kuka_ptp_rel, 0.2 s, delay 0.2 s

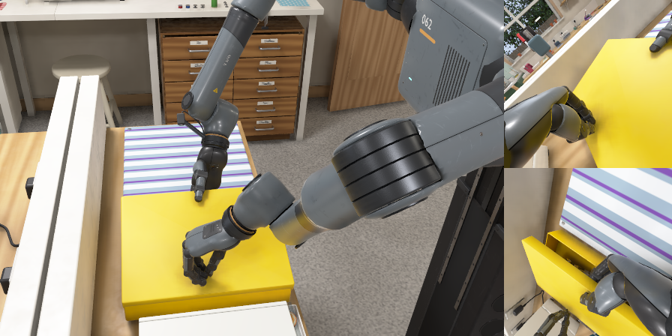R joints 76 59 -124 83 -152 -31 33, 521 -157 100, 21 98 -3, 15 -6 -99, 0, tips 17 37 122, 24 52 123, 6 51 121, -13 48 119. L joints 83 40 -124 106 18 -47 120, 524 33 83, -1 0 -100, -99 17 1, 0, tips 16 -42 123, 24 -53 124, 6 -51 125, -13 -52 121. Torso joints 788. Camera 598 738 834, -17 -79 -58, -98 18 4

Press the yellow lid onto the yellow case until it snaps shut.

L: PTP_REL {A1 -0.67, A2 -0.33, A3 0.05, A4 -0.72, A5 -0.46, A6 0.12, A7 0.11}
